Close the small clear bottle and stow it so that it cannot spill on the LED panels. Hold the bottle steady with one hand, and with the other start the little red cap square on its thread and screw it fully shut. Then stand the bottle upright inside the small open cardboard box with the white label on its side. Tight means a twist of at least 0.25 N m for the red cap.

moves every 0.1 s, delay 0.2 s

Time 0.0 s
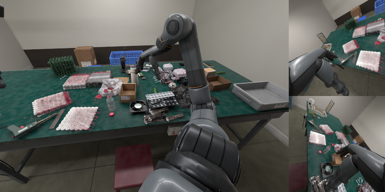C537 R504562374501600499418501557096t517487622i529606624m506607625r482607621e562587336 L398540322500600500582500443096t517513622i529394623m506393625r482393621e407518222

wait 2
Rr501490501
Rr504458495
Rr505437468
Rr504449448
Rr501477454
hold
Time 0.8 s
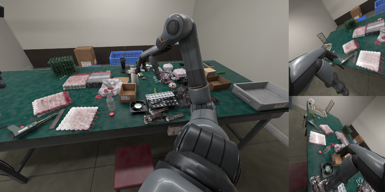C537 R504562374501600499418501557096t517487622i529606624m506607625r487551603e562587336 L398540322500600500582500443096t517513622i529394623m506393625r482393621e407518222

Rr500500493
Rr500500498 Lr500501500
R492504503500499500500t500506502i499494501m500494500r500500499e502498500 L506507503502500498500t500495502i499506501m500506500r501506500
R481509509500497500500t500511502i499489501m500488500e506493500 L514519509506501495500t500489502i499511501m500512500r501512500
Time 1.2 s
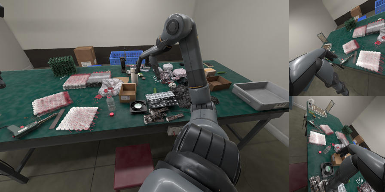C537 R504562374501600499418501557096t517487622i529606624m506607625r487540568e562587336 L398540322500600500582500443096t517513622i529394623m506393625r482393621e407518222

R472514514500495500500t500512502i499488501m500488500e508488501 L521530515509502493500t500494502i500503501m500502500r500505500
R467517516500495500500t500511500i499488500m500488500e501490504 L525536519511502491500t500479503i499510502m500507500r500505500
R466518517500495500500t500509500i499489500m500488500 L529539520512502490500t500497500i500503500m500504500
R466517517501494501500t500509500i499489500m500488500 L529539520512502490500t500490501i500506501r500503500
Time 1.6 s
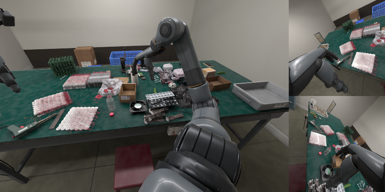C537 R495566378501600499415502552079t517499624i528594625m506595625r487540567e564583337 L405548327508599509581499441088t517505624i528401625m506400625r483402621e403524222

R466517517501494501500t500511500i499489500m500488500 L529539520512502490500t501479499i499512500m500507500
R466517517501494501500t500510500i500496500m500495500 L530540520512502489500t500505499i500497499m500501500
R466517517501495501500t500508500i500496500m500495500e476504509 L529541519512502489500t500497500i500502500m500503500
R466517517501495501500t500507499i500494499m500494499r500500498e473507509 L528541519513502490500t499516498i501492499m500497500
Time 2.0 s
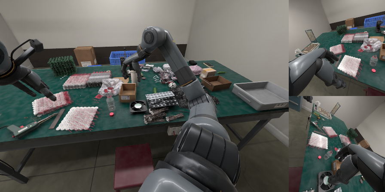C537 R481574385501600499411502545053t517511624i527580625m506580625r487540567e558581341 L418565336523594526579498439058t517485626i527413626m506408625r483405621e400536223

R465517516500494501500t500499500i500498500m500498500r500500499e473504509 L529540520513502490500
R466517516500494501500t500504499i500497499m500497499 L529540520512502490500t500509498m500497500
R467517516501495501500t500499500i500502500m500502500r500500501 L530540520512502490500i500499499
R467519516501495501500 L529541520512502490500
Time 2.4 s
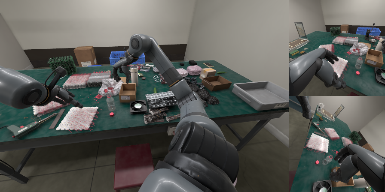C537 R466582392501600499407501538043t517516624i526576625m506576624r487540566e546582345 L431582345538583542577498436077t516499624i528406625m506406625r483405621e399549226

R468520516501494501500 L529541520512502490500
R469523515501494500500 L529541520513502490500
R472526513501495500500 L528540519512502491500
R476529512501495501500 L526538518511502491500
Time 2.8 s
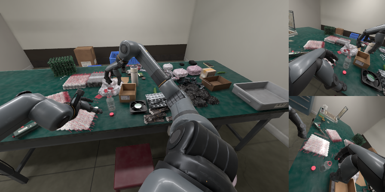C537 R452590399501600500405501530044t517517624i526577624m506577624r487540567e535583347 L445599355551567554574498433080t517501623i528406625m506405625r483405621e403564231

R481528509500496501500 L523534517510501492500
R486524506500497501500 L519528514509500493500
R492516503 L512518509506500496500
R497507501501499500500 L505508503
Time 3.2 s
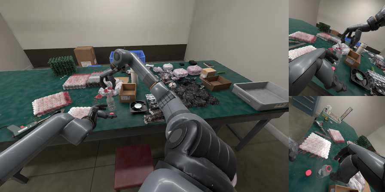C537 R443602403500600499403501523044t517517624i526577624m506577624r487540567e527585347 L456614362560551561572499430080t517501623i528406625m506405625r483405621e411580235

hold
hold
L499500500
hold
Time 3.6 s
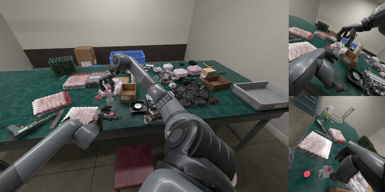C537 R441605404500600500402500522044t517517624i526577624m506577624r487540567e526585347 L459617364562547563572500430080t517501623i528406625m506405625r483405621e413583236

hold
L499500501
hold
hold
R500501500t500501500
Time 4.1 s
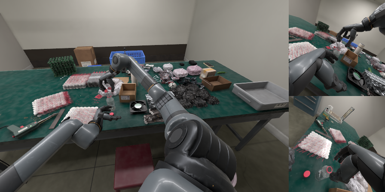C537 R441605404500600500402500522044t517517624i526577624m506577624r487540567e526585347 L458617365561547563572500430080t517501623i528406625m506405625r483405621e413582236

R499509501
R498518502t500509499i500496500m500496500r500500499
R498521502t500502500i500498500m500498500r500501500e496510495
R498519501t500506499i500497500m500497500r500500499
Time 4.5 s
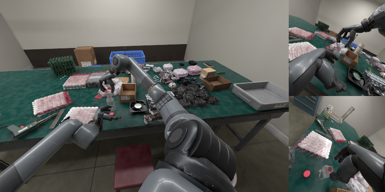C537 R441609405500600500402500522041t517519623i526576624m506577624r487540567e526586346 L458617365561547563572500430080t517501623i528406625m506405625r483405621e413582236

R499516500t500498500i500499500r500500501
R500512500
R500506500
R500502500
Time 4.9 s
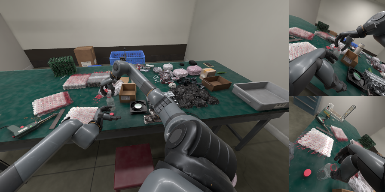C537 R441617405500600500402500522036t517521623i526574624m506574624r487540567e525590345 L458618364561547563572500430080t517501623i528406625m506405625r483405621e413583236

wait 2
R500500500t500502500i500498500m500498500
R499501501t500504500i500496500m500496500
Rm500496500
Rt500503500i500496500m500496500
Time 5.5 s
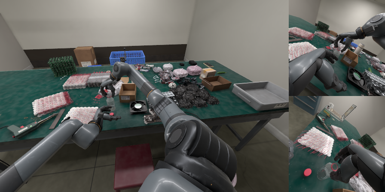C537 R441617405500600500402500522035t517521623i526573624m506573624r487540567e525590345 L458617364561547563572500430080t517501623i528406625m506405625r483405621e413583236

R500500499t500503500i500496500m500496500
Rt500503500i500496500m500496500
Rt500503500i500496500m500496500
Rt500503500i500496500m500496500
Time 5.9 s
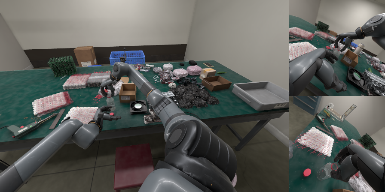C537 R440618405500600500402500522026t517525623i525568624m506567624r487540567e525590345 L458617364561547563572500430080t517501623i528406625m506405625r483405621e413583236

Rt500503500i500496500m500496500
R500498500t500503500i500496500m500496500
R501491499t500504500i500496500m500496500
R503483497500499500500t500499500i500501500m500496500
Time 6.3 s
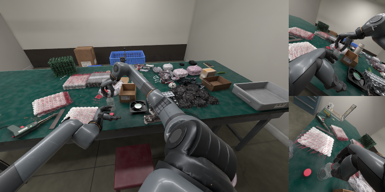C537 R440618405500600500402500522018t517528623i525563624m506562624r487540567e525590345 L458617364561547563572500430080t517501623i528406625m506405625r483405621e413583236

R510480491500495500500t500501500i500499500m500500499
R518480484500490500500t500508498i500496499m500498499r500500498
R525489479500485500500t501517495i499492497m500495497r500500497
R529496476500483500500t502519494i499490497m500492497r500500497
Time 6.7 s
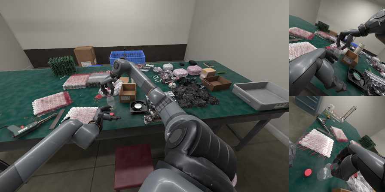C537 R443611403500600500401500517016t517528624i525562625m506560624r487540567e529589345 L458618364561547563572500430080t517501623i528406625m506405625r483405621e413583236

R530501474499482500500t500496502i500501501m500501501r500500501
R529501474499482499500t499493504i500502502m500500503
R529501474500481499500t499494504i500500502m500500503e520508492
R529501475500482500500t499502501i500497501m500497501
